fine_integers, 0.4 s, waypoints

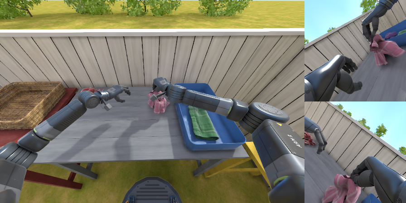R 606 -17 975, 49 21 -85, 78 34 53, 0, tips 15 43 124, 21 51 126, 4 49 125, -12 47 122, -27 49 110. L 579 171 932, 40 -31 -86, -68 53 -51, 40, tips 15 -19 124, 21 -74 126, 4 -74 126, -12 -75 122, -27 -77 109. Base. Head 0 43. Camera 97 1 1382, 70 0 -71, 0 -100 0
60628,-1746,97542,15083,23094,6594,0,1525,4285,12426,2111,5071,12575,364,4925,12545,-1235,4707,12164,-2720,4925,10964,57921,17082,93219,-12443,25397,-6909,4017,1494,-1894,12429,2077,-7402,12575,367,-7419,12561,-1249,-7498,12168,-2747,-7685,10935,0,0,0,-4,7496

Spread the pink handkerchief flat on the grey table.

58789,-437,102341,15044,22241,7353,0,2028,7712,10479,1879,2874,11478,488,3856,11942,-1248,4742,12159,-2709,4963,10962,55320,16931,92909,-11580,25613,-7614,4011,1481,-1845,12421,2072,-7433,12529,374,-7455,12536,-1203,-7489,12127,-2743,-7703,10934,-4,-5,-1,-2,7496
